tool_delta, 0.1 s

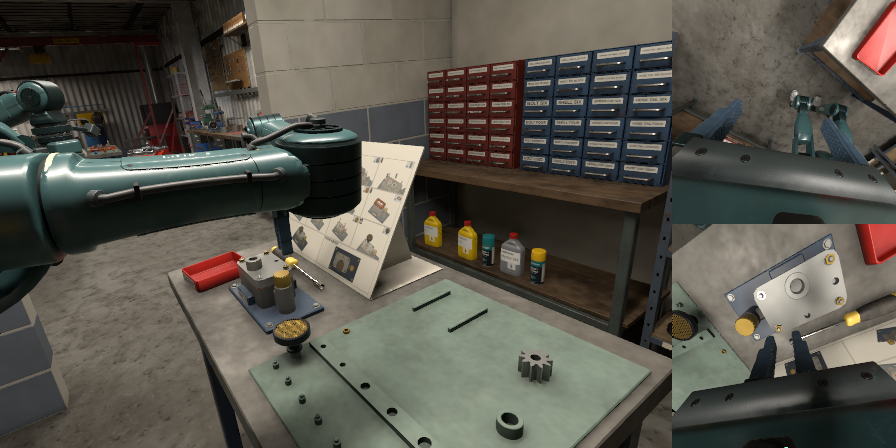R -124 267 680, 0 100 0, -34 0 94, 23. L -586 162 815, 0 100 0, 82 0 -58, 110. Base. Camera 376, -3 33 94, 99 10 0

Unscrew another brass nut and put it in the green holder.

R515549499500500555500 L500500500
